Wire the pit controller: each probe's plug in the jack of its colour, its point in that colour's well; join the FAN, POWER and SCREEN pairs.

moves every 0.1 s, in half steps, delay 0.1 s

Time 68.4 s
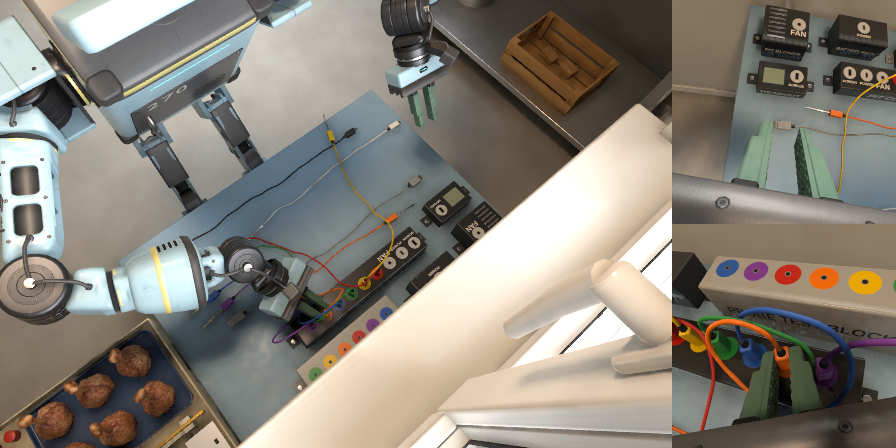C567 R502733299569565469459500409021e392677296 L553701392532582452417500444022e547660495

R500500497
hold
hold
R483486504
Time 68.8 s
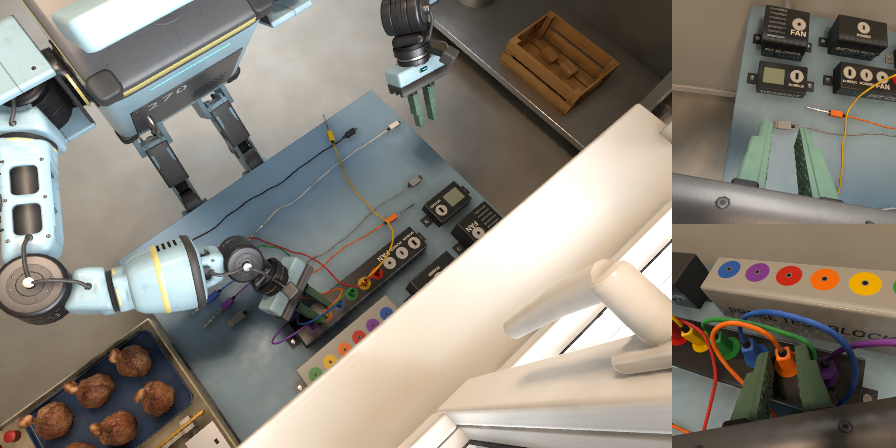C567 R502733299569565469459500409021e392677296 L553701392532582452417500444022e547660495

R469474513
R459470518499496504500
R460474524499492514500e481460495
R460480527495484532500e500436497
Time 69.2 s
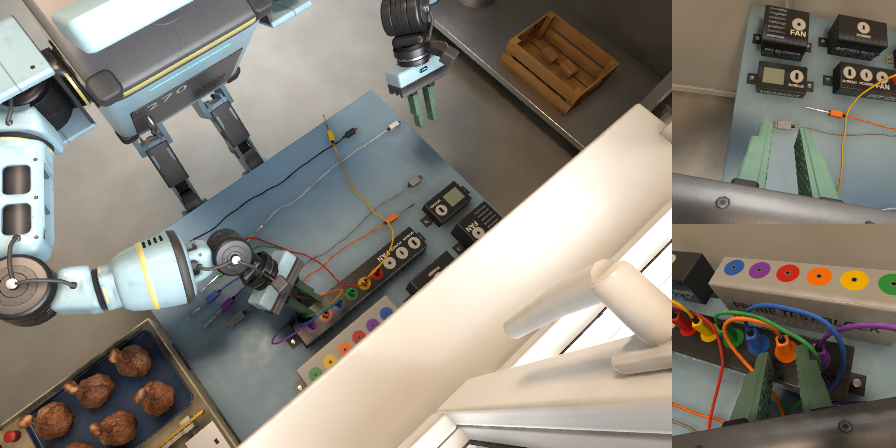C567 R495728302568567470461498408021e387672295 L553701392532582452417500444022e547660495

R459488528492476548500e520422504
R453494532491470558500
R451494532489468561500
R446498531490468562500
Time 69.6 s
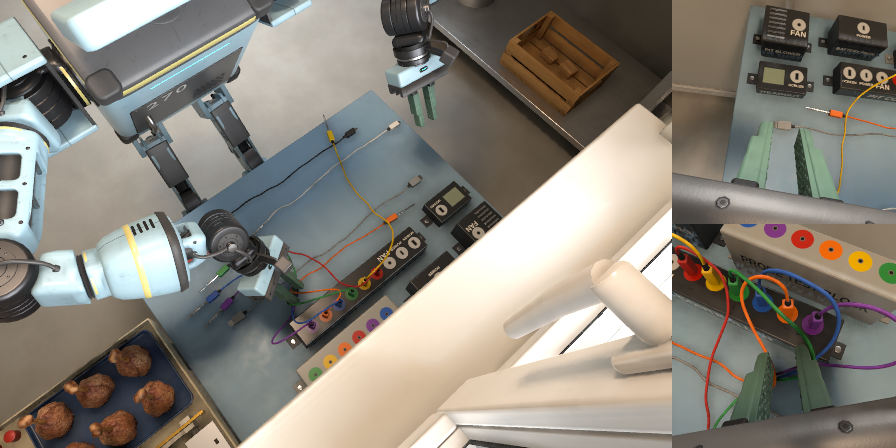C567 R484725309541588476487480403022e392656296 L553701392532582452417500444022e547660495

R444496527490468562500
R443500523489468564500
R441504519489468564500
R439508515490468562500
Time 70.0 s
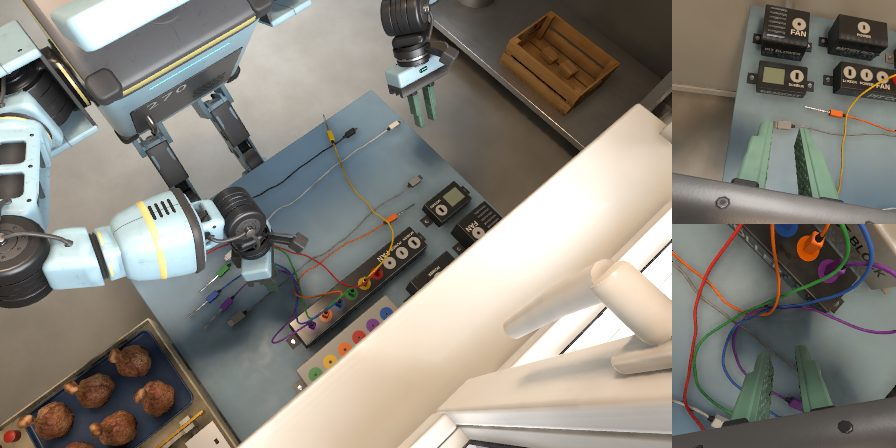C567 R473725314507596475517474405022e402649300 L553701392532582452417500444022e547660495

R439508512490468562500e554482526
R440508510489468561500
R442508507489468561500
R448512504489468561500
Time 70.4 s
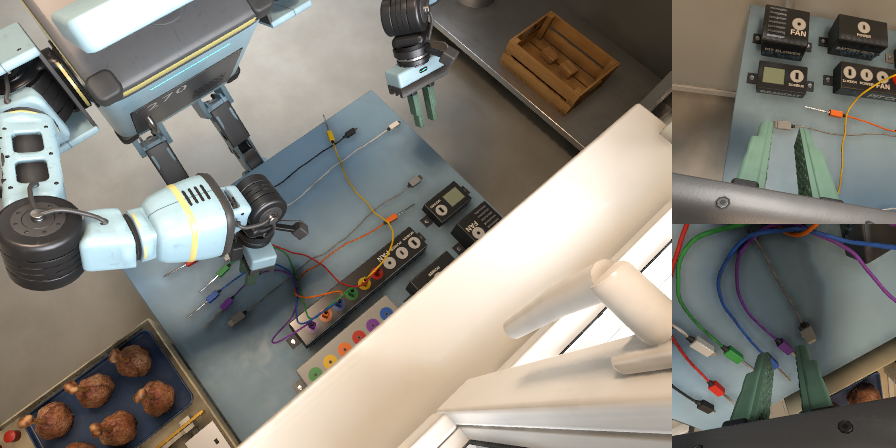C567 R458727316467587463554485417022e414647306 L553701392532582452417500444022e547660495

R455516502490472556500
R462528502494480539500
R467540502496488520500
R476544498498496509500
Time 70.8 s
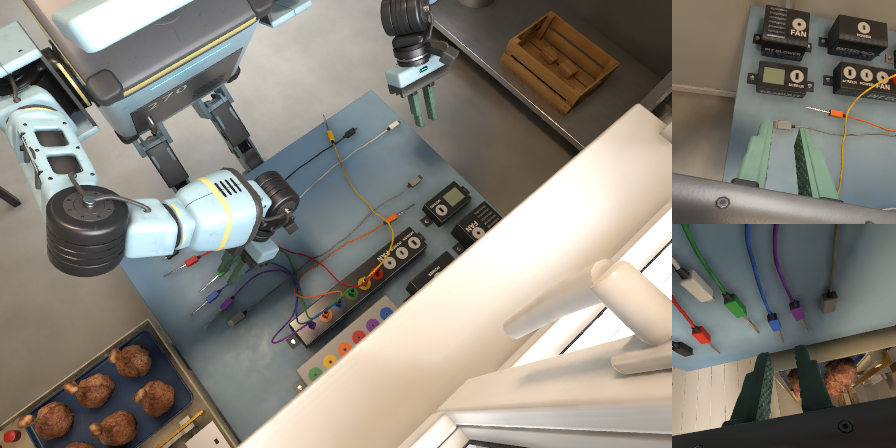C567 R450731317450572452568499427022e422652310 L553701392532582452417500444022e547660495

R487540497e506520499
R496524499
hold
R500500500
